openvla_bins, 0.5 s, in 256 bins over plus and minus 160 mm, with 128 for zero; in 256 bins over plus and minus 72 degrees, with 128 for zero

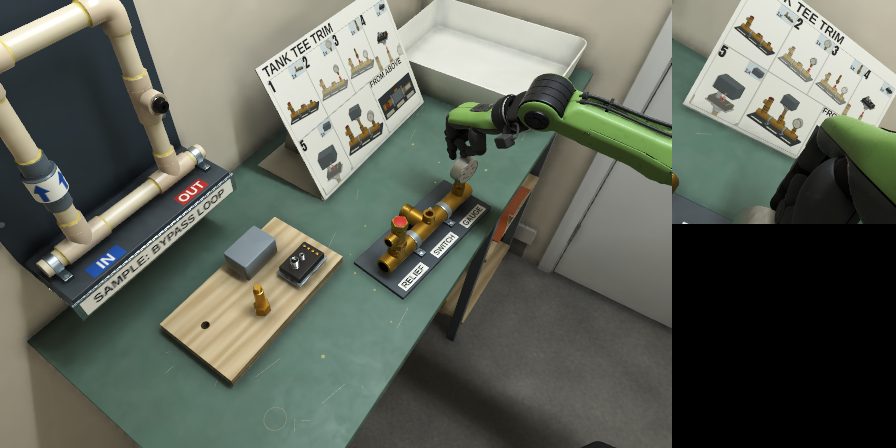R 230 -135 950, -7 57 82, -65 -65 40, 0, tips 21 44 81, 18 48 125, 6 43 74, -10 40 66. Base. Camera 773, -1 -64 -77

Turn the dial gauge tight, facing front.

140 127 130 128 130 130 0 128 128 128 128 128 128 128 128 128 128 128 128 128 128 128
